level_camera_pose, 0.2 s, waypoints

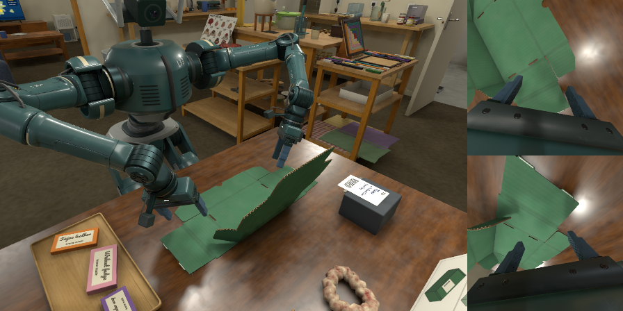R -110 502 505, 28 92 29, -96 26 9, 86. L 157 497 751, -29 91 -29, 1 30 95, 87. Base. Camera 1314, 1 54 84, 100 -2 0
R472625376528592529404526509086 L539624438471591471501530595087 B500500500

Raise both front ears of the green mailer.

R473628385514598517408519467095 L530627438484597483542522588095
